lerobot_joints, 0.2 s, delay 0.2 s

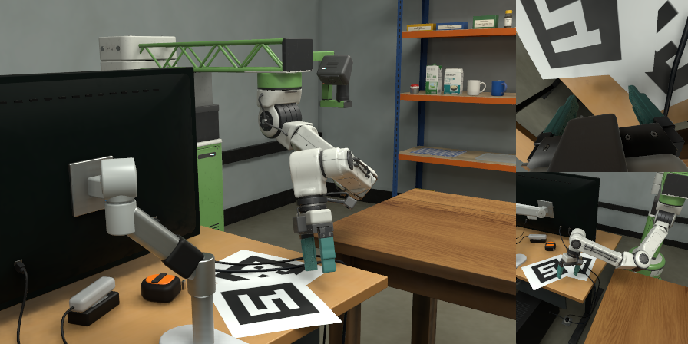R joints 10 66 58 76 -45 -98 52, 785 -444 784, 26 -16 -95, -80 51 -31, 94. Torso joints 240. Camera 1476 -1463 1250, -63 75 -20, 76 64 -2
{"j1.pos": 10.4, "j2.pos": 66.0, "j3.pos": 58.4, "j4.pos": 76.2, "j5.pos": -45.1, "j6.pos": -97.8, "j7.pos": 52.4, "grip.pos": 100, "t1.pos": 239.7}

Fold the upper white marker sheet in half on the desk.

{"j1.pos": 10.6, "j2.pos": 65.4, "j3.pos": 58.6, "j4.pos": 75.1, "j5.pos": -44.6, "j6.pos": -96.5, "j7.pos": 53.0, "grip.pos": 100, "t1.pos": 239.7}
